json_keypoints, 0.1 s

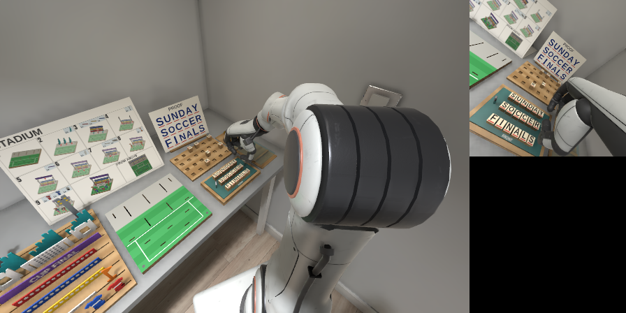R 540 -111 75, 0 0 -100, 93 38 0, 10, tips 24 45 154, 25 89 156, 9 63 98, -14 57 87, -30 55 79. Camera 16 125 637, 66 -27 -70, -38 -92 0
{"arm": {"points": [540.3, -111.4, 195.2, 526.2, -116.9, 75.2, 553.7, -105.7, 75.1], "thumb": [24.3, 44.8, 154.4], "index": [24.9, 88.9, 156.2], "middle": [8.8, 62.6, 98.5], "ring": [-13.8, 56.7, 86.8], "little": [-30.2, 55.5, 78.7]}}

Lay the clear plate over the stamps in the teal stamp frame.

{"arm": {"points": [573.7, -151.0, 196.5, 555.8, -157.7, 76.6, 590.0, -143.7, 76.4], "thumb": [24.4, 40.2, 154.5], "index": [24.7, 93.9, 156.1], "middle": [8.8, 62.6, 101.5], "ring": [-13.8, 57.5, 90.0], "little": [-30.2, 55.5, 83.7]}}
